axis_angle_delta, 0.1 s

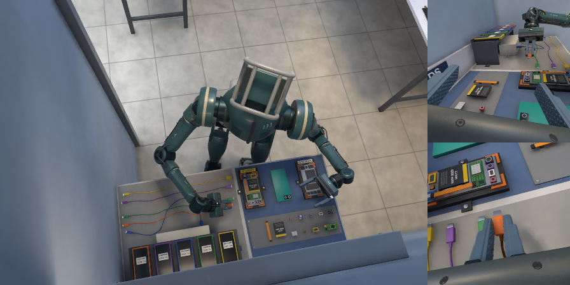R 432 -43 905, -20 71 -68, 96 26 0, 15. L 349 320 1000, 55 -83 -7, -80 -50 -35, 110. Base. Camera 690 -162 2515, -33 0 -94, -13 99 5

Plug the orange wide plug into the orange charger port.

right position: 0.6 -2.0 3.2; rotation: 0.00 0.00 -1.00 8.5; gripper: 0.0
left position: 0.0 0.0 0.0
